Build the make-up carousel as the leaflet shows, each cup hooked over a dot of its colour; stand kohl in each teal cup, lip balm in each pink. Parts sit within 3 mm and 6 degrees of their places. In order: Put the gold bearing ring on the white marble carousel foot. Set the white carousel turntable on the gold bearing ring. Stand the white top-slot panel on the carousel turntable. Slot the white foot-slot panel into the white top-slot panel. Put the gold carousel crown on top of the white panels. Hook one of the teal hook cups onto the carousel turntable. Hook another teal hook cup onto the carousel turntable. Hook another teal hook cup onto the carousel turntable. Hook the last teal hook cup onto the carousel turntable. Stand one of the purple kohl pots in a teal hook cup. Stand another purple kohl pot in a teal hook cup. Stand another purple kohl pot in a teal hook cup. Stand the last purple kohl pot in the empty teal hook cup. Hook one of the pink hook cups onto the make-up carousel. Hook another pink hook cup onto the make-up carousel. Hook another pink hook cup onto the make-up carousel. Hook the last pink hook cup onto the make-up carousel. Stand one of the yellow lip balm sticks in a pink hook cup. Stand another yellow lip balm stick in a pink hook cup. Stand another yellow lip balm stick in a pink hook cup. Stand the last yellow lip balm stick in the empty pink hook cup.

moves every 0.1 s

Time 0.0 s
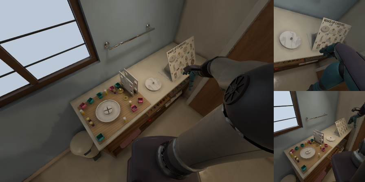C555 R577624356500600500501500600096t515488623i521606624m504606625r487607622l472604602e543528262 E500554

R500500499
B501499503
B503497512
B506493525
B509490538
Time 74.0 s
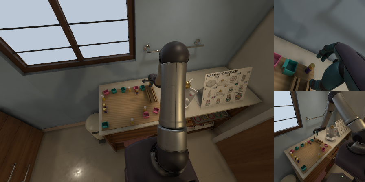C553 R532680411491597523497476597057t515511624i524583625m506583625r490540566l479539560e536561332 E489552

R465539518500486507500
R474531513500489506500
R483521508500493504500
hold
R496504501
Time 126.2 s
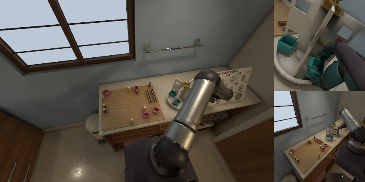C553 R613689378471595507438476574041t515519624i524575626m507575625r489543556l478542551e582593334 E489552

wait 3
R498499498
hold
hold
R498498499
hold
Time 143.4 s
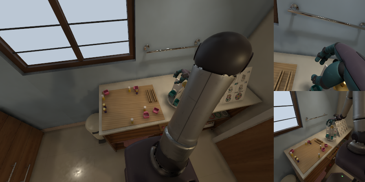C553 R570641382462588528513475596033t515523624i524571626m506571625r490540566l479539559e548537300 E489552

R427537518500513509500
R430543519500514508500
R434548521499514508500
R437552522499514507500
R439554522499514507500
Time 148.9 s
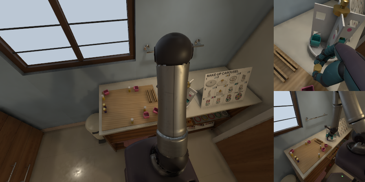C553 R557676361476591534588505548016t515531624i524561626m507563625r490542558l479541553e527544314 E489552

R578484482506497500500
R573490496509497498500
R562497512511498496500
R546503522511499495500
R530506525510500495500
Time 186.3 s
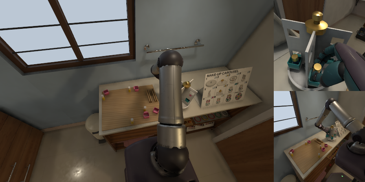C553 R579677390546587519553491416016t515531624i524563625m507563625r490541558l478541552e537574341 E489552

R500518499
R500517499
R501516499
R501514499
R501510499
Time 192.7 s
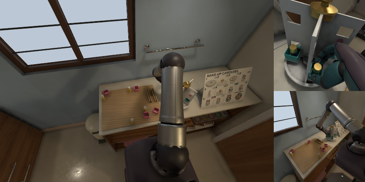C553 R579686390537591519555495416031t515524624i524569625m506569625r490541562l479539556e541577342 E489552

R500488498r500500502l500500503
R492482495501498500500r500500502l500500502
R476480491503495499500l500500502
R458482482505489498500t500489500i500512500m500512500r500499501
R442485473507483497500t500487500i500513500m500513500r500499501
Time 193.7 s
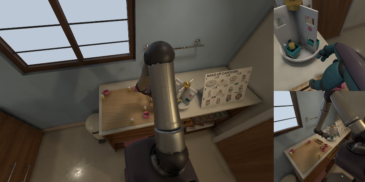C553 R550680373527586544584502445057t515511625i524582625m506583625r490540566l479539560e520556327 E489552

R448522435503457503500
R451523440501459502500
R457524447499463502500
R464523458497470503500
R473521470496477503500
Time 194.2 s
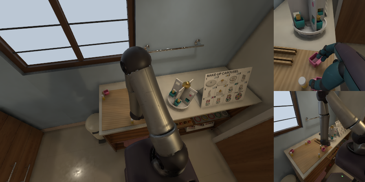C553 R527690348494585553600506502057t515511625i524582625m506583625r490540566l479539560e501559322 E489552

R483516481496485503500
hold
R497504496
hold
hold
hold
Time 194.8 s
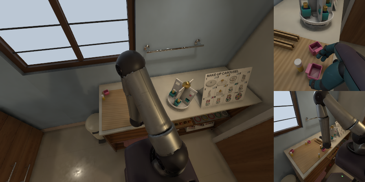C553 R522694343485586548598509515057t515511625i524582625m506583625r490540566l479539560e498563323 E489552

hold
hold
R502499500
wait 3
R502510500t500502500
R501520501t500506500i500497500m500497500l500500499
R501529501t500503500l501500500
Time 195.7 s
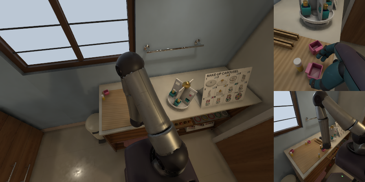C553 R522697344485586548598509515055t515513625i524582625m506582625r490540566l479539560e497565325 E489552

R501529500t500504500l500500499
R501521499t500504500i500496500m500495500l500500501
Rt500501500i500499500m500499500
Rt500505499i500497499m500497499r500500499l500500499
Rt500504500i500495500m500495500r499500500l501500500
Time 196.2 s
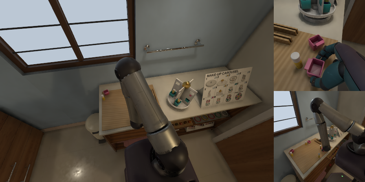C553 R522705344485586548598509515044t515518624i524577625m506577625r490540565l478539559e495574330 E489552

Rt500504500
Rt500499500i500496500m500501500r500500501
Rt500503500i499500500m500500499
Rt500509499i499499500m500497499r500500498l500500498
Rt501514498i499497500m500494499r500500497
Rt501511498i500496499l501500497
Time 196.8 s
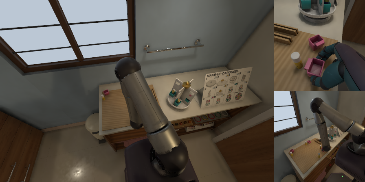C553 R522704344485586548598509515040t515520624i523575626m506576625r490540564l479539558e495574330 E489552

R503496498500501499500t501512498i500493499m500493499r500500497l501500497
R506488497500503498500r500500497
R512476495500508496500t500511498r500500497l500500498
R519465493501514494500r500500497l500500498
R530456494501521494500
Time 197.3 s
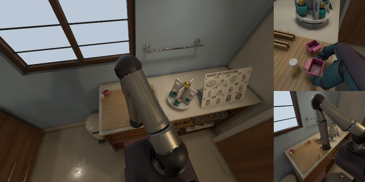C553 R526699343491587549600505508040t515520624i524574625m507575625r490540560l479539555e496568327 E489552

R542452496502528495500r500501497l500501498
R555452501503533497500
R564455505503534500500
R569458510503532503500t501512498r499501499l500501498
R572461513504528506500
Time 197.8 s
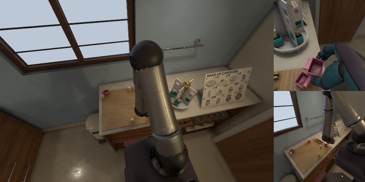C553 R547680344515585550594502467040t515520624i524574625m507575625r490541557l479541552e513550318 E489552

R574462515504525507500
R575464516504523508500r500501499l500501499
R575467519503521507500
R574471523503520506500
R569478526501519504500
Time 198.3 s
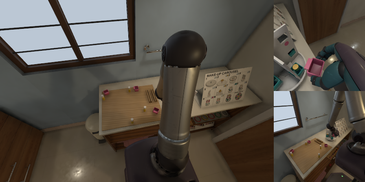C553 R573668350522585548580513441040t515520624i524574625m507575625r490542556l478542551e533540308 E489552

R560487529499517501500
R547495528498514499500
R534502525497510498500
R521504518497507498500
hold
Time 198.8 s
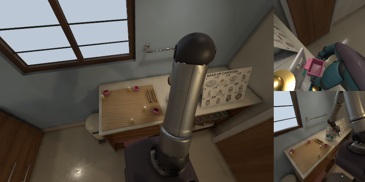C553 R595664361531586541565512425040t515520624i524574625m507575625r490542556l478542551e541545314 E489552

R504501503
R501500500
hold
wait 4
R499499499
hold
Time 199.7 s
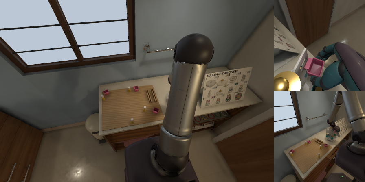C553 R596665362532586539564511424040t515520624i524574625m507575625r490542556l478542551e542546316 E489552

hold
R501500499500500501500
R502500501500500502500
R504501503500501502500
R504500504500501502500
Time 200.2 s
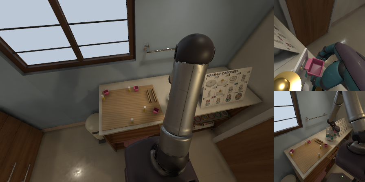C553 R596665363531586539564511424040t515520624i524574625m507575625r490542556l478542551e543546316 E489552

R505500504500502501500
R505500504499502500500
R505500504498502498500
R504500503497501497500
R503500503496500496500
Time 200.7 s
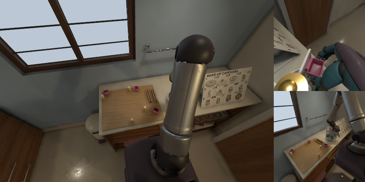C553 R598665365532587537562510422040t515520624i524574625m507575625r490542556l478542551e543548318 E489552

R503501502496499496500
R503502500496498497500
R502504500497497498500
R502504499499497499500
R501505499501496501500
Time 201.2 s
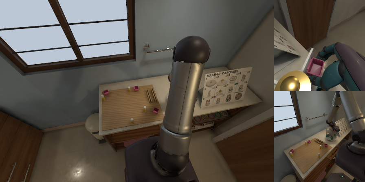C553 R599666365535588534564504424040t515520624i524574625m507575625r490542556l478542551e543550321 E489552

R501505498504497502500
R501505498505498503500
R501506498506499503500
R501506498505500503500
R500505499504500502500
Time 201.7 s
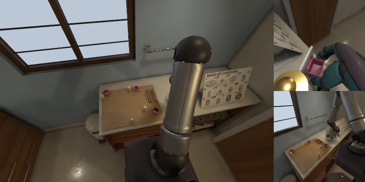C553 R599668366531587539567509426040t515520624i524574625m507575625r490542556l478542551e544549320 E489552

R500503498
hold
hold
hold
Rt501509499i500496500m499495499r500501500
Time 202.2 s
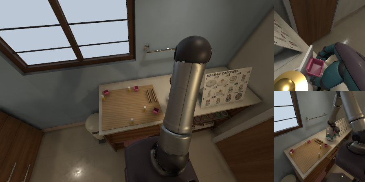C553 R599670365530586541566512426040t515520624i524574625m507575625r490542556l478542551e544549320 E489552

R501499500t500503500i500499500m500498500
Rt500499500i500501500m500501500r500499500
Rt500497500i500503500m500503500r500499500
R500499499t500495500i500505500m500505500
Rt500493500i500507500m500507500r500499504l500498504
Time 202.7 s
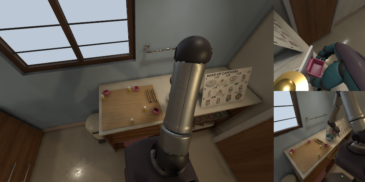C553 R599669365530586541566512426048t515515625i524578626m506579626r490542556l478542551e544549320 E489552

Rt500495500i500505500m500504500l500499503
Rr500499507l501498506
R500498499l501499502
R498493497r500500504l500500502
R494486493501499500500r500500502l500500502
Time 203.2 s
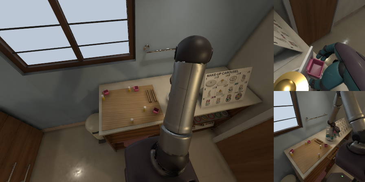C553 R599668365530586541566512426055t515512625i524582626m506582626r490540564l478540556e544549319 E489552

R487481483503494501500r500500502
R478479474506486503500t500499500m500501500
R465481467507476505500r500500501l500500502
R452484466506467506500
R439490476502461504500
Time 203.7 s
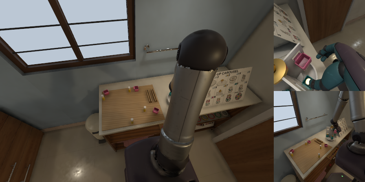C553 R587661356513583553583520448057t515511625i524582626m506583626r490540566l478540559e539538304 E489552

R431496490498458502500l501499501
R426502508495457498500
R425507522493456495500
R427511533492456494500
R432515539493456495500
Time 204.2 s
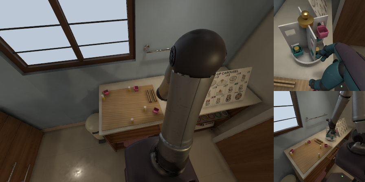C553 R559662360488587548599515497057t515511625i524582626m506583626r490540566l479539560e533535296 E489552

R438517543494456497500
R443519545495455499500
R448520547495455500500
R452521548495455501500
R456522550495456502500
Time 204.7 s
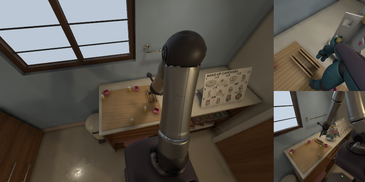C553 R533671379465591523579516559057t515511625i524582626m506583626r490540566l479539560e532541309 E489552

R458523551495456503500
R460526553497456503500
R460528554499455503500
R460531555503456504500
R460532555506457505500
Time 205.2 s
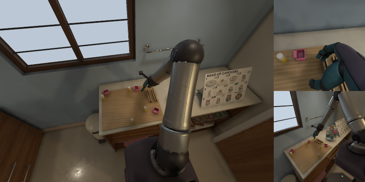C553 R515683399457590494530520593057t515511625i524582626m506583626r490540566l479539560e545556327 E489552

R464532551509462507500
R470529545510468509500
R479524535509476509500
R486518526508483508500
R493511516
